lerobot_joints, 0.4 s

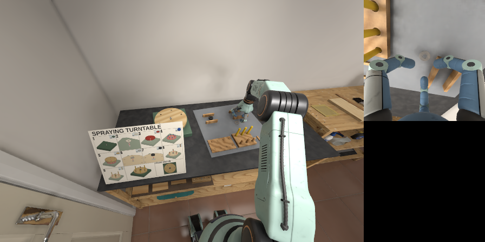R joints 26 54 56 4 63 -17, 579 -294 62, 0 -1 -100, 98 -18 1, 42, tips 0 -29 133, 25 14 132, -25 14 132. Torso joints 274. Base. Camera 51 199 692, 66 -10 -74, -14 -99 0
{"j1.pos": 26.1, "j2.pos": 53.9, "j3.pos": 56.0, "j4.pos": 3.6, "j5.pos": 62.5, "j6.pos": -17.3, "grip.pos": 29, "thumb_x.pos": 0.0, "thumb_y.pos": -29.1, "thumb_z.pos": 132.5, "index_x.pos": 24.9, "index_y.pos": 14.1, "index_z.pos": 132.2, "middle_x.pos": -25.1, "middle_y.pos": 14.2, "middle_z.pos": 132.3, "t1.pos": 273.6, "forward.pos": 0.0, "left.pos": 0.0, "turn_left.pos": 0.0}

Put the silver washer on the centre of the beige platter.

{"j1.pos": 26.0, "j2.pos": 54.6, "j3.pos": 56.3, "j4.pos": 3.6, "j5.pos": 61.5, "j6.pos": -17.2, "grip.pos": 29, "thumb_x.pos": 0.0, "thumb_y.pos": -29.6, "thumb_z.pos": 132.7, "index_x.pos": 25.1, "index_y.pos": 14.2, "index_z.pos": 132.3, "middle_x.pos": -25.4, "middle_y.pos": 14.3, "middle_z.pos": 132.4, "t1.pos": 273.6, "forward.pos": 0.0, "left.pos": 0.0, "turn_left.pos": 0.0}
